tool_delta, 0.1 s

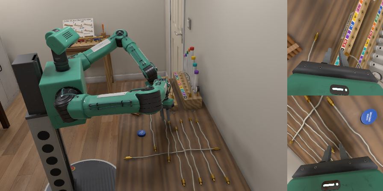R 80 821 1173, 9 97 -23, -86 19 47, 26. L 46 795 1470, 22 89 41, 90 -34 26, 26. Base. Camera 921, -3 49 87, 100 6 0

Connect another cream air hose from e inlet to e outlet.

R557470522499523481500 L469482499508514516500 B500500500
